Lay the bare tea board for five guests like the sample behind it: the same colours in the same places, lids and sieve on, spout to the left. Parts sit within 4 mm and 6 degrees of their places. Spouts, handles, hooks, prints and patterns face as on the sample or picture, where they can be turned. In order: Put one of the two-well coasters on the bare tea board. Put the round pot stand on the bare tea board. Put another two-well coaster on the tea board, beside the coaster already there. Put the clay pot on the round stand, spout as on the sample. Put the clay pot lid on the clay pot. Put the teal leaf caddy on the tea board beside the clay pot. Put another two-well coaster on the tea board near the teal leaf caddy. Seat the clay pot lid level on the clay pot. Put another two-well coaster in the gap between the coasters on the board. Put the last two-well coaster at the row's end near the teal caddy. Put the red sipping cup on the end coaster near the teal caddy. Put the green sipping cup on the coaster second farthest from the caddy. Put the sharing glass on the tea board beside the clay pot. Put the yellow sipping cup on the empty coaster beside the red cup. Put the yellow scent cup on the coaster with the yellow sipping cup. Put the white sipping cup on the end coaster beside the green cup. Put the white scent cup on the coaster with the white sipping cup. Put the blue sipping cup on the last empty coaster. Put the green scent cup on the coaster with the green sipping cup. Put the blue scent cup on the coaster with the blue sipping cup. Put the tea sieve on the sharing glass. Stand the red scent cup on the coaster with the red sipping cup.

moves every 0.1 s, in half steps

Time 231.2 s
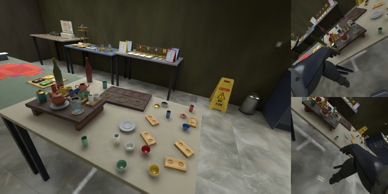C529 R408571276500600500534500594096t515488623i521606624m504606625r487607622l472604602e354578242 L343566344500600500466500406096t515512623i521394624m504394625r487393622l472396602e288569288

R497498499 L497498499
B500499500
B501495500
B502490500
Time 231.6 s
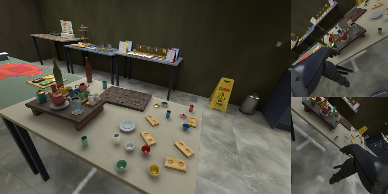C529 R408571276500600500534500594096t515488623i521606624m504606625r487607622l472604602e355578242 L343566344500600500466500406096t515512623i521394624m504394625r487393622l472396602e289569288

B502486499
B503481499
B504476499
B505472499
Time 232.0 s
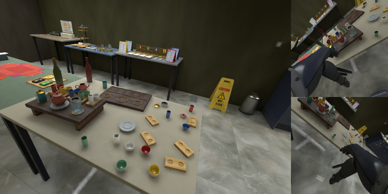C529 R418571274500600500535500594096t515488623i521606624m504606625r487607622l472604602e363578241 L354566342500600500466500406096t515512623i521394624m504394625r487393622l472396602e297569286

B505468498
L499500498 B505464498
B506460498
B507457498
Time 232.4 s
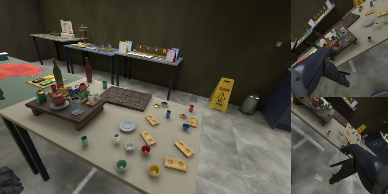C529 R435571270500600500535500594096t515488623i521606624m504606625r487607622l472604602e379578237 L371566339500600500465500406096t515512623i521394624m504394625r487393622l472396602e313569283

B508453497
B508450497
B508447498
B509445498
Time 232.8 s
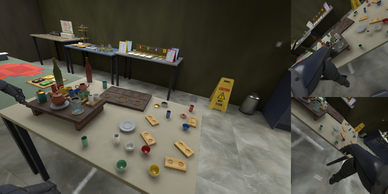C529 R458571265500600500536500593096t515488623i521606624m504606625r487607622l472604602e401578232 L394566334500600500464500407096t515512623i521394624m504394625r487393622l472396602e335569279

B509442497
B509440497
B510438497
B511436497
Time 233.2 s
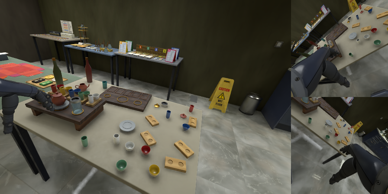C529 R485571258500600500537500593096t515488623i521606624m504606625r487607622l472604602e427578226 L422566327500600500464500407096t515512623i521394624m504394625r487393622l472396602e362569273

B510435497
B510435497
B511435496
B511434496
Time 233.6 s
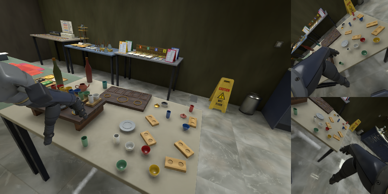C529 R511571251500600500538500593096t515488623i521606624m504606625r487607622l472604602e456578219 L449566321500600500463500407096t515512623i521394624m504394625r487393622l472396602e392569267

B510434497
B510435497
B510436497
B510437497
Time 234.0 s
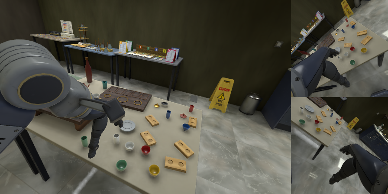C529 R543571242500600500539500592096t515488623i521606624m504606625r487607622l472604602e485578212 L482566313500600500462500408096t515512623i521394624m504394625r487393622l472396602e421569260

B510438497
B510440497
B509443497
B508445497
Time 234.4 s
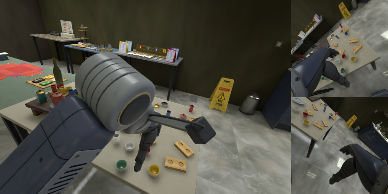C529 R570572235500600500539500592096t515488623i521606624m504606625r487607622l472604602e511578205 L509566307500600500461500408096t515512623i521394624m504394625r487393622l472396602e448569254

B508448497
B508451498
B508454498
B507457498
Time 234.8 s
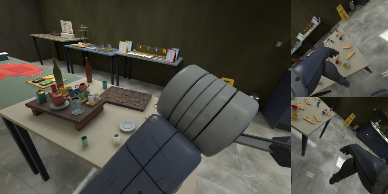C529 R591571229500600500540500592096t515488623i521606624m504606625r487607622l472604602e533578199 L531566301500600500460500408096t515512623i521394624m504394625r487393622l472396602e470569248

B506461498
B505465498
R495498498 B505469498
B505474499
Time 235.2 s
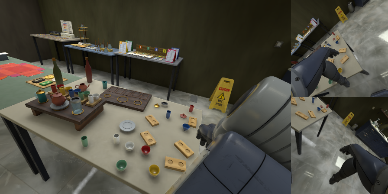C529 R606572224500600500541500591096t515488623i521606624m504606625r487607622l472604602e549578194 L546566296500600500460500409096t515512623i521394624m504394625r487393622l472396602e486569244

B504478499
B503483499
B502487499
B501492500
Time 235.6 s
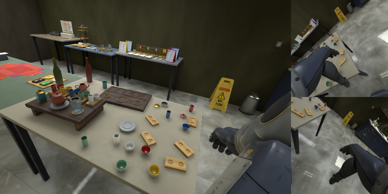C529 R613572222500600500541500591096t515488623i521606624m504606625r487607622l472604602e556578192 L553566295500600500459500409096t515512623i521394624m504394625r487393622l472396602e494569242

B500496500
B500497503
B500494508
B500489515
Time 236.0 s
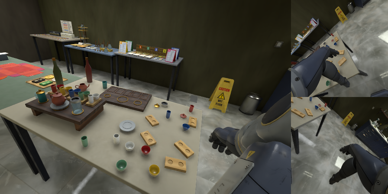C529 R613571223500600500540500592096t515488623i521606624m504606625r487607622l472604602e558578192 L553566295500600500460500408096t515512623i521394624m504394625r487393622l472396602e495569241

B500483521
B501477528
B501472534
B501468540
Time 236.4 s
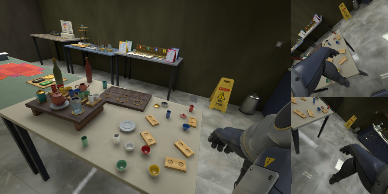C529 R621571230500600500531500595096t515488623i521606624m504606625r487607622l472604602e567578194 L554566295500600500470500405096t515512623i521394624m504394625r487393622l472396602e500569237

B501464546
B502459552
B503455557
B503452561
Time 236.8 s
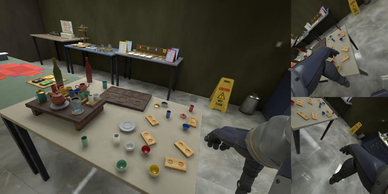C529 R631571243500600500514500599096t515488623i521606624m504606625r487607622l472604602e584578198 L554566297500600500486500401096t515512623i521394624m504394625r487393622l472396602e511569231

B503449565
B503446569
B504443572
B504440575
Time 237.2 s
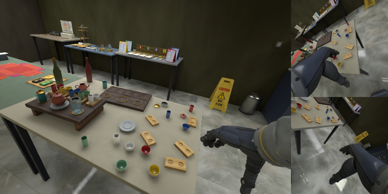C529 R640571260500600500496500600096t515488623i521606624m504606625r487607622l472604602e604578209 L554566298500600500505500400096t515512623i521394624m504394625r487393622l472396602e526569225

B505438578
B505437580
B505436581
B505436582
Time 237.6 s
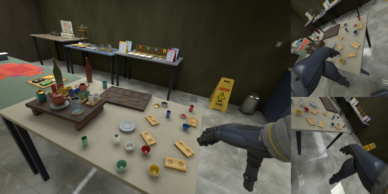C529 R647571285500600500471500596096t515488623i521606624m504606625r487607622l472604602e624578226 L554566301500600500529500404096t515512623i521394624m504394625r487393622l472396602e544569222

B505436582
B505436582
B505436581
B504437579
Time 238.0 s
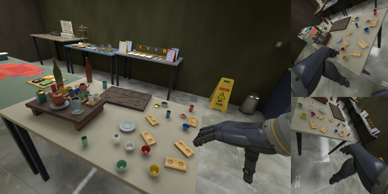C529 R647571314500600500445500584096t515488623i521606624m504606625r487607622l472604602e640578248 L553566303500600500555500416096t515512623i521394624m504394625r487393622l472396602e563569225

B504439577
B504441575
B504443573
B504446569
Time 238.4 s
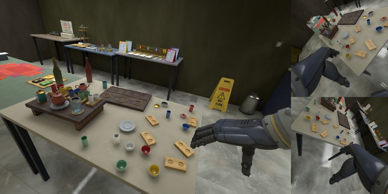C529 R640571337500600500428500569096t515488623i521606624m504606625r487607622l472604602e649578271 L552566305500600500573500431096t515512623i521394624m504394625r487393622l472396602e580569231

B503449565
B502453560
B502457555
B502460550
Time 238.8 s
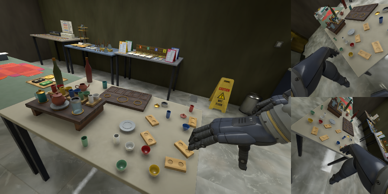C529 R632572353500600500416500555096t515488623i521606624m504606625r487607622l472604602e652578291 L551566306500600500584500446096t515512623i521394624m504394625r487393622l472396602e592569238

B502464545
B501469540
B501474533
B501479527
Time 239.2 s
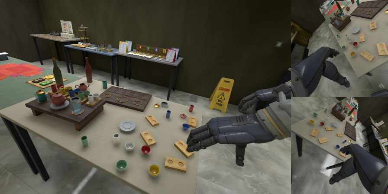C529 R625572363500600500410500545096t515488623i521606624m504606625r487607622l472604602e652578305 L550566307500600500590500456096t515512623i521394624m504394625r487393622l472396602e599569245

B500484520
B500489514
B500494507
B500497502
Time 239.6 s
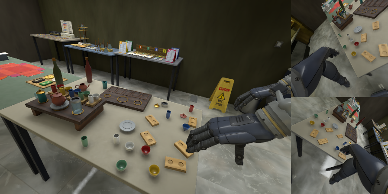C529 R622572366500600500409500541096t515488623i521606624m504606625r487607622l472604602e652578310 L550566307500600500591500459096t515512623i521394624m504394625r487393622l472396602e602569247

B500496500
B500491500
B500484500
B500478500
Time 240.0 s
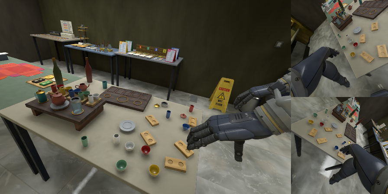C529 R624571368500600500409500541096t515488623i521606624m504606625r487607622l472604602e654578313 L551566309500600500591500459096t515512623i521394624m504394625r487393622l472396602e603569251

B500474500
B500470500
B500465500
B500460500
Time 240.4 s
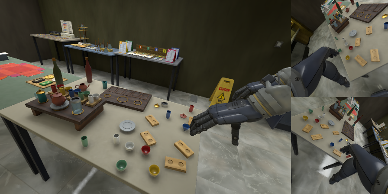C529 R630571383500600500409500541096t515488623i521606624m504606625r487607622l472604602e659578326 L557566324500600500591500459096t515512623i521394624m504394625r487393622l472396602e609569263

B500456500
B500453500
B500450500
B500446499
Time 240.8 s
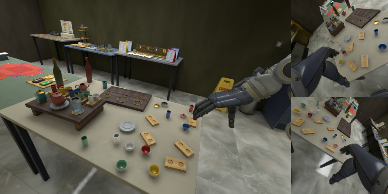C529 R638571400500600500409500541096t515488623i521606624m504606625r487607622l472604602e668578344 L565566341500600500591500459096t515512623i521394624m504394625r487393622l472396602e617569282

B500443499
B500441500
B500439500
B500437500
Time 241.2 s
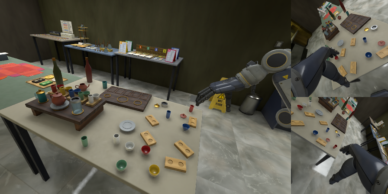C529 R651571427500600500409500541096t515488623i521606624m504606625r487607622l472604602e679578368 L578566368500600500591500459096t515512623i521394624m504394625r487393622l472396602e628569306

B500436500
B500436500
B500435500
B500435500
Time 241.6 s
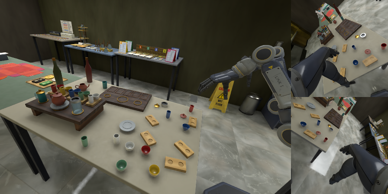C529 R663571454500600500409500541096t515488623i521606624m504606625r487607622l472604602e691578395 L590566395500600500591500459096t515512623i521394624m504394625r487393622l472396602e640569332

B500436500
B500437500
B500438500
B500440500
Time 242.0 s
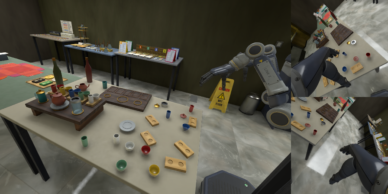C529 R674572479500600500409500541096t515488623i521606624m504606625r487607622l472604602e702578420 L601566420500600500591500459096t515512623i521394624m504394625r487393622l472396602e652569358

B500443499
B500446499
B500448500
B500451500
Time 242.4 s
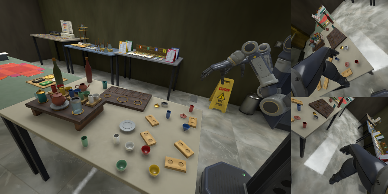C529 R684571501500600500409500542096t515488623i521606624m504606625r487607622l472604602e713578443 L611566442500600500591500459096t515512623i521394624m504394625r487393622l472396602e662569381

B500455500
B500460500
B500464500
B500468500
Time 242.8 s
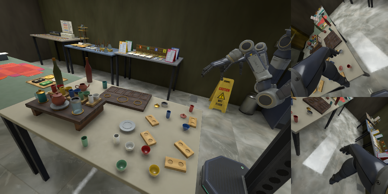C529 R692572517500600500409500542096t515488623i521606624m504606625r487607622l472604602e720578460 L619566458500600500591500459096t515512623i521394624m504394625r487393622l472396602e670569397

B500472500
B500478500
B500483500
B500488500
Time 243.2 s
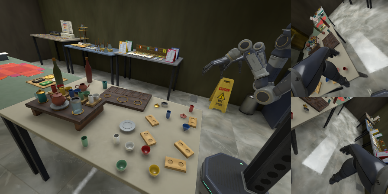C529 R696572526500600500409500542096t515488623i521606624m504606625r487607622l472604602e725578469 L622566467500600500591500459096t515512623i521394624m504394625r487393622l472396602e674569407

B500493500
B500497501
B500496505
B500492511
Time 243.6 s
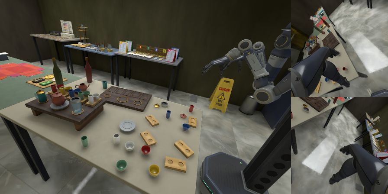C529 R695571527500600500409500541096t515488623i521606624m504606625r487607622l472604602e725578471 L622566467500600500592500460096t515512623i521394624m504394625r487393622l472396602e675569409

B500486518
B500481525
B500475531
B501471537
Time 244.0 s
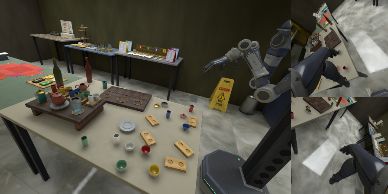C529 R689571533500600500406500533096t515488623i521606624m504606625r487607622l472604602e724578479 L622566467500600500595500467096t515512623i521394624m504394625r487393622l472396602e679569413

B502466543
B502462549
B502459554
B502455559
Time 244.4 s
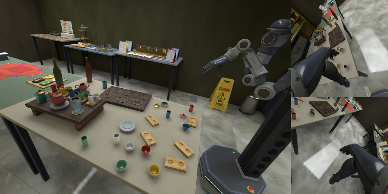C529 R677571543500600500402500518096t515488623i521606624m504606625r487607622l472604602e720578494 L620566467500600500598500483096t515512623i521394624m504394625r487393622l472396602e685569422

B503451564
B503448568
B504445571
B504443574
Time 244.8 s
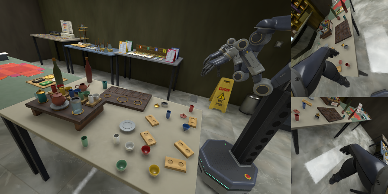C529 R658571553500600500400500496096t515488623i521606624m504606625r487607622l472604602e710578514 L619566467500600500600500504096t515512623i521394624m504394625r487393622l472396602e691569436

B504441577
B504439579
B505438581
B505437582
